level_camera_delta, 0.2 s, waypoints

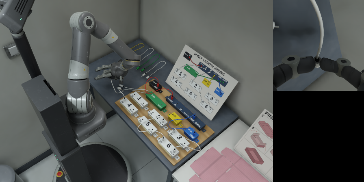R -185 1282 1202, -58 78 22, -81 -55 -20, 6, tips 0 -17 158, 30 94 177, 0 12 161, -30 94 176. Base. Camera 2187, 0 76 64, 100 0 0

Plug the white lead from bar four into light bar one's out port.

R522492483485509505494t500515490i500500500m500476483r500500500 B500500500
